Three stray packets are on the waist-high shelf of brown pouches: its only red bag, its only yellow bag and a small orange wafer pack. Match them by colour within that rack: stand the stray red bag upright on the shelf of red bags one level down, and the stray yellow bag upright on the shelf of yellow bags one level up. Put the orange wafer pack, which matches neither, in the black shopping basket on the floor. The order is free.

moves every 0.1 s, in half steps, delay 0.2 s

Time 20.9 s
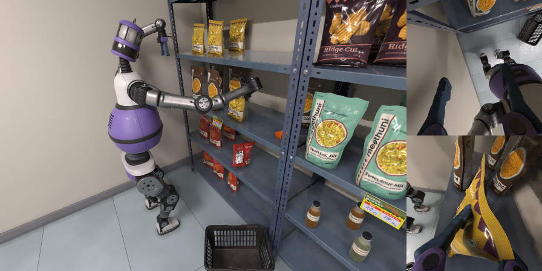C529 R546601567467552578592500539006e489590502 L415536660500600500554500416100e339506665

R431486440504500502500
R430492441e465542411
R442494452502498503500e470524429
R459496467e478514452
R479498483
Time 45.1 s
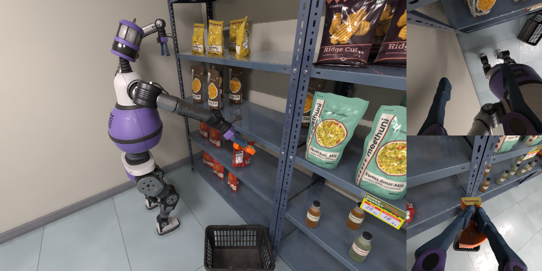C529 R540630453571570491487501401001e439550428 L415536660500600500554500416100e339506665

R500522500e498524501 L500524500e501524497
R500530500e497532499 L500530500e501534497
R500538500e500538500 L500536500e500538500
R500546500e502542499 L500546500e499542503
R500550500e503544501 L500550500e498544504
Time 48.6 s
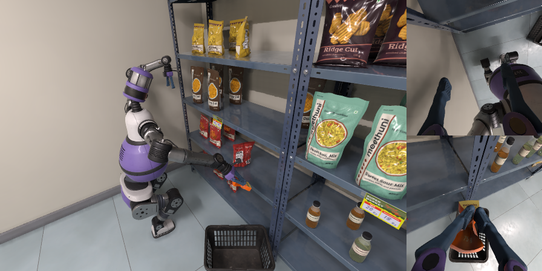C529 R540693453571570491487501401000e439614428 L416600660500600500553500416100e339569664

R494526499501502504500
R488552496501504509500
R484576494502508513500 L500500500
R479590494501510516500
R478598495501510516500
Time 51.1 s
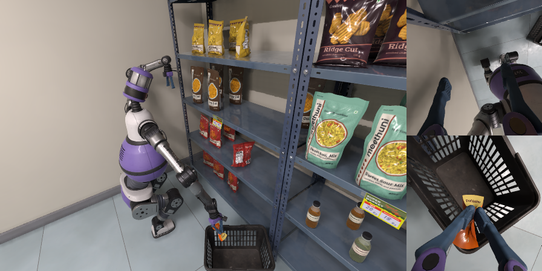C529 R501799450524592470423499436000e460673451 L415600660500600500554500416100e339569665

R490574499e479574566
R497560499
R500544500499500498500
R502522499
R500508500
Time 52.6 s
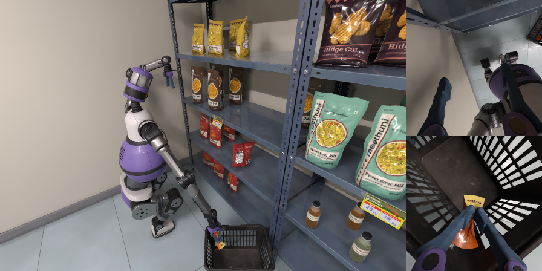C529 R499821450523593470420499439000e453697473 L415600660500600500554500416100e339569665

hold
hold
hold
hold
hold
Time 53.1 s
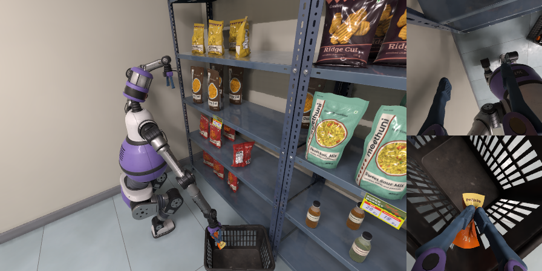C529 R499821450523593470420499439000e453697473 L415600660500600500554500416100e339569665

hold
hold
hold
R500500500500500500540
R500500500500500500540
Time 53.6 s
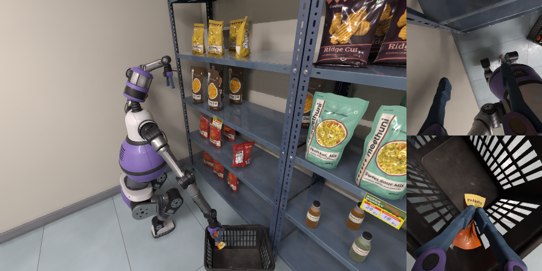C529 R499821450523593470420499439000e453697473 L415600660500600500554500416100e339569665

R500500500500500500540
R500500500500500500540
R500500500500500500533
hold
hold
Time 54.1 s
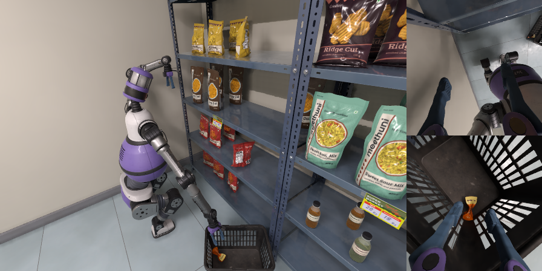C529 R499821450523593469420499439051e453697473 L415600660500600500554500416100e339569665

hold
hold
hold
R500496500
R499478503
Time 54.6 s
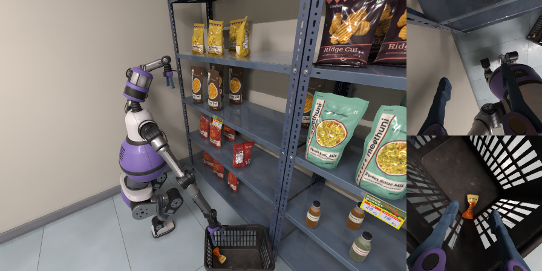C529 R499821450523593469420499439062e453697473 L415600660500600500554500416100e339569665

R496456505
R494434506
R494420509
R494412509e519414435
R494412509e513418443
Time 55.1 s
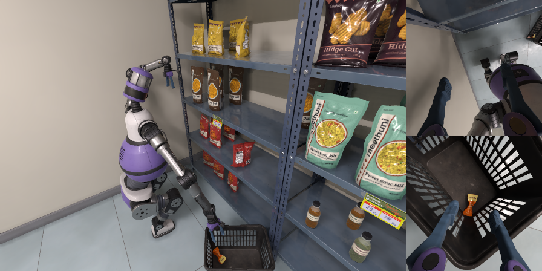C529 R498809451523592469420499439062e457686460 L415600660500600500554500416100e339569665

R493418507e508426454
R493426507
R494442506
R496462505
R498482501
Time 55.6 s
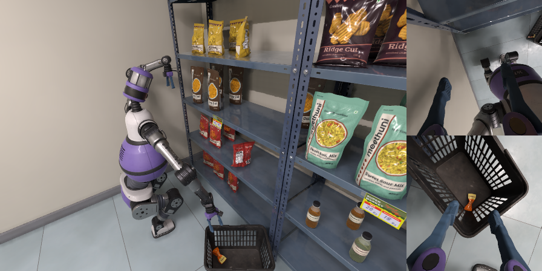C529 R496787453523592469420500439062e460665446 L415600660500600500554500416100e339569665

hold
hold
hold
hold
hold
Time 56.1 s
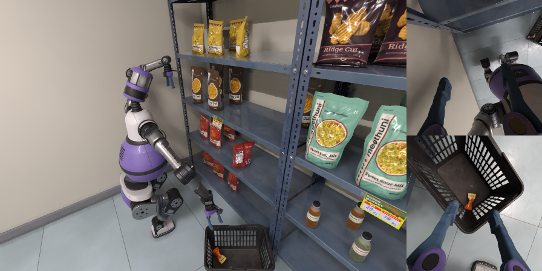C529 R496783454523593469420500439062e460660443 L415600660500600500553500416100e339569665

hold
hold
hold
hold
hold
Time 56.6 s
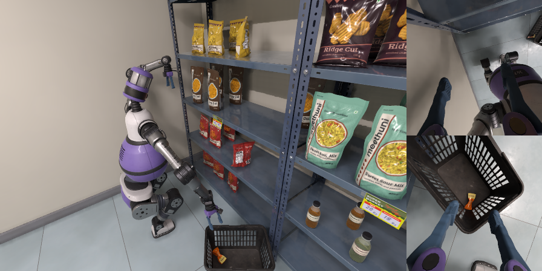C529 R496783454523593469420499439062e460660443 L415600660500600500554500416100e339569665

done
